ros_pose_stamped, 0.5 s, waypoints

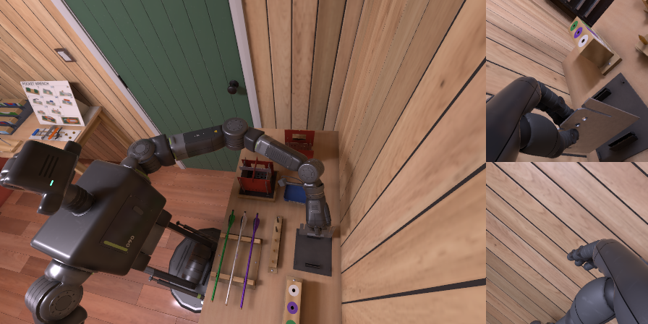R 412 -195 451, 17 98 11, 96 -19 19, 96, tips 15 -12 123, 21 106 124, 4 106 125, -13 107 122, -28 104 102. L 619 223 141, 27 -7 -96, -17 98 -12, 0, tips 15 -39 124, 24 -52 126, 7 -52 125, -10 -43 56, -22 -42 50. Base. Camera 590 -54 981, -32 47 -82, 93 33 -17
right_pose: {position: {x: 0.4116, y: -0.1951, z: 0.4509}, orientation: {x: -0.466, y: -0.478, z: -0.613, w: 0.423}}
right_gripper: {position: 0.0960}
right_thumb: {thumb_x: 0.0149, thumb_y: -0.0120, thumb_z: 0.1231}
right_index: {index_x: 0.0211, index_y: 0.1056, index_z: 0.1242}
right_middle: {middle_x: 0.0039, middle_y: 0.1063, middle_z: 0.1253}
right_ring: {ring_x: -0.0125, ring_y: 0.1067, ring_z: 0.1216}
right_little: {little_x: -0.0281, little_y: 0.1044, little_z: 0.1022}
left_pose: {position: {x: 0.6190, y: 0.2225, z: 0.1406}, orientation: {x: -0.092, y: 0.986, z: -0.049, w: 0.130}}
left_gripper: {position: 0.0000}
left_thumb: {thumb_x: 0.0152, thumb_y: -0.0392, thumb_z: 0.1242}
left_index: {index_x: 0.0238, index_y: -0.0518, index_z: 0.1256}
left_middle: {middle_x: 0.0065, middle_y: -0.0521, middle_z: 0.1252}
left_ring: {ring_x: -0.0098, ring_y: -0.0431, ring_z: 0.0560}
left_little: {little_x: -0.0217, little_y: -0.0422, little_z: 0.0505}
base: {forward: 0.0000, left: 0.0000, turn_left: 0.000}

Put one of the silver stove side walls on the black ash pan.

right_pose: {position: {x: 0.4103, y: -0.1945, z: 0.4514}, orientation: {x: -0.465, y: -0.478, z: -0.614, w: 0.423}}
left_pose: {position: {x: 0.6189, y: 0.2193, z: 0.1319}, orientation: {x: -0.080, y: 0.987, z: -0.049, w: 0.128}}
left_thumb: {thumb_x: 0.0154, thumb_y: -0.0500, thumb_z: 0.1203}
left_index: {index_x: 0.0225, index_y: -0.0470, index_z: 0.1238}
left_middle: {middle_x: 0.0060, middle_y: -0.0468, middle_z: 0.1226}
left_ring: {ring_x: -0.0101, ring_y: -0.0426, ring_z: 0.0556}
left_little: {little_x: -0.0213, little_y: -0.0422, little_z: 0.0504}
base: {forward: 0.0000, left: -0.0001, turn_left: 0.000}
